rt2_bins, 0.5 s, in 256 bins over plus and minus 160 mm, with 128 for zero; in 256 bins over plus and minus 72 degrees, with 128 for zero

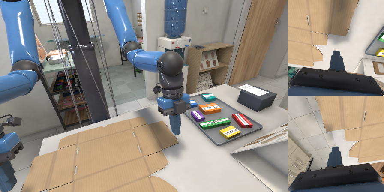R 675 -250 888, 26 -2 -97, 7 100 0, 0. L 707 229 888, 26 -2 -97, 7 100 0, 0. Base. Camera 990 6 1234, -80 32 -51, 40 91 -5

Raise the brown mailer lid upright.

0 128 128 94 128 128 128 255 128 127 94 128 128 128 255 128 128 128
